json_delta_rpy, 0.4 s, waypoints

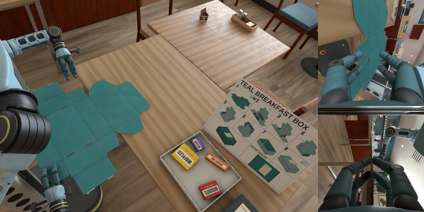R 53 -131 1, 20 98 1, -1 -1 100, 0, tips 18 -5 131, 19 9 131, -19 8 132, -19 -6 131. L 325 234 74, -11 -88 -45, 0 -46 89, 35, tips 19 26 131, 19 -25 131, -19 -26 132, -19 25 131. Base. Camera 122 -582 899, 44 41 -80, 78 -61 11

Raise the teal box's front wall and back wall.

{"right": {"position": {"x": 0.0, "y": 0.1, "z": 0.0}, "rotation": {"roll": 0.0, "pitch": 0.1, "yaw": 0.1}, "thumb": {"thumb_x": 0.0, "thumb_y": 10.2, "thumb_z": -4.8}, "index": {"index_x": 0.0, "index_y": -14.9, "index_z": -7.6}, "middle": {"middle_x": 0.0, "middle_y": -17.7, "middle_z": -8.9}, "ring": {"ring_x": 0.0, "ring_y": 15.9, "ring_z": -8.6}}, "left": {"position": {"x": -1.5, "y": -7.7, "z": -47.4}, "rotation": {"roll": 0.0, "pitch": 0.1, "yaw": 0.0}, "thumb": {"thumb_x": 0.0, "thumb_y": 0.1, "thumb_z": 0.3}, "index": {"index_x": 0.0, "index_y": 0.0, "index_z": -0.1}, "middle": {"middle_x": 0.0, "middle_y": -0.1, "middle_z": -0.1}, "ring": {"ring_x": 0.0, "ring_y": -0.7, "ring_z": 0.0}}}
